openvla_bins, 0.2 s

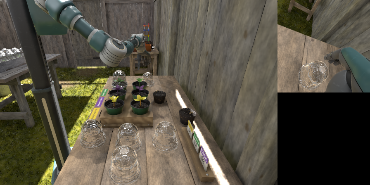R 24 -192 1122, 1 90 44, 38 -41 83, 96, tips 15 -14 122, 21 105 124, 4 106 125, -12 107 122, -28 105 102. Base. Camera 470, -1 -90 -43

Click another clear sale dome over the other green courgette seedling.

149 132 155 129 132 132 255 128 128 128 128 128 128 128 128 128 128 128 128 128 128 128 128 128 128
